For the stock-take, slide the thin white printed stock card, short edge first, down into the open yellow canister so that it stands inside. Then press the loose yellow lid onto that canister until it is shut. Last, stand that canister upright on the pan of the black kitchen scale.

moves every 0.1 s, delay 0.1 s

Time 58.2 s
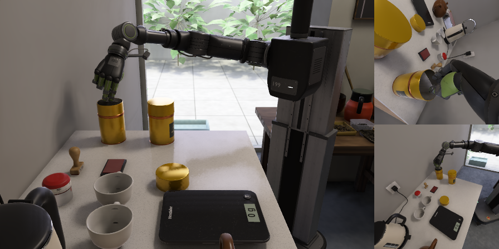C523 R438573488465594501503503400019t516532613i525567613m507568615r488546564l474544558e510543557

R527479471498490505500t500497500i500504500m500503500
R534490463497487507500t500494500i500506500m500506500e499502504
R536497460496485507500t500497500i500503500m500502500
R537503460496485507500t500492500i500510500m500508500
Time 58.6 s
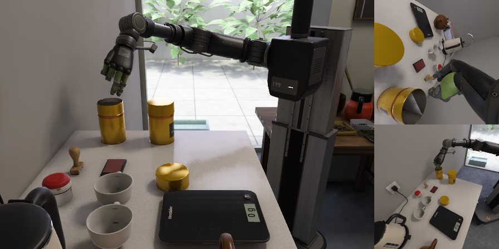C523 R448566475459591493518501402031t516526613i525572614m507575615r488546564l474544558e511540556

R538506459495485508500t500498500i500504500m500501500
R538510460495486508500t500494500i500508500m500505500
R537514460495486508500t500490500i500511499m500509500
R536518461495486508500t500485500i500516498m500515500e500512491
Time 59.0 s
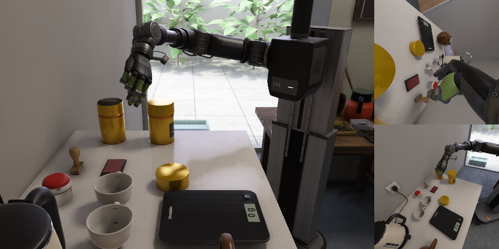C523 R463569458452585478538498408043t516520613i525579614m507580615r488546564l474544558e511542555

R535521462495487509500t500483500i500517497m500517500e500513489
R535524463495487509500t500484500i500514497m500515500e501513487
R533526464495488509500m500509499e502514484
R533528465495489508500e503515482
